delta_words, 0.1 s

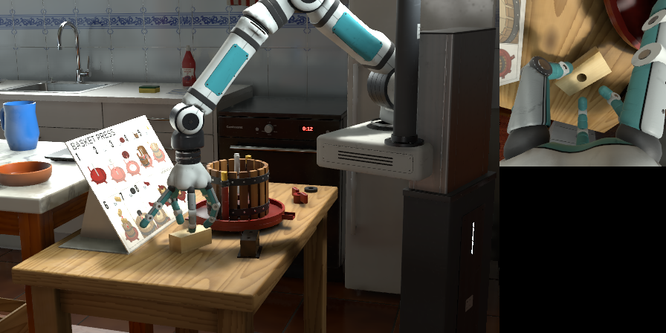R -151 515 1639, 0 100 0, 71 0 -70, 60, tips 0 -38 147, 112 -36 130, 22 31 146, -23 31 147, -113 -37 129. Base. Camera 578, 0 23 97, 100 2 0

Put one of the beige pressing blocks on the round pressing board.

R down 17 away 1 tipaway 0 open 1t500500500i502499498m499500500r500500500l500500500
